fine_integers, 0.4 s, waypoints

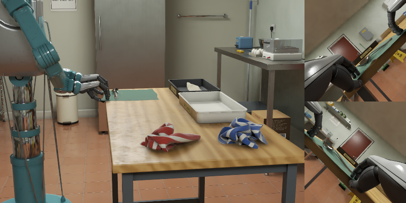R 407 -123 4, 63 9 -77, 76 11 64, 9, tips 16 36 123, 21 59 125, 5 62 125. L 407 96 4, 63 -9 -77, -76 11 -64, 15, tips 15 -32 124, 21 -61 125, 4 -62 125. Base. Camera 369 -2222 437, 13 97 -21, 99 -13 -1
40716,-12257,421,17076,19606,7037,890,1550,3646,12254,2108,5901,12477,451,6172,12485,40727,9620,352,-17008,19613,-7047,1453,1534,-3202,12382,2124,-6110,12542,418,-6200,12546,0,0,0

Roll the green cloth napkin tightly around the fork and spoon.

40320,-12204,621,17387,19993,6490,47,1560,4346,12109,2066,5273,12297,452,5794,12375,40331,9672,752,-17339,19997,-6554,113,1543,-3814,12439,2130,-5326,12561,417,-5388,12573,0,-18,-2
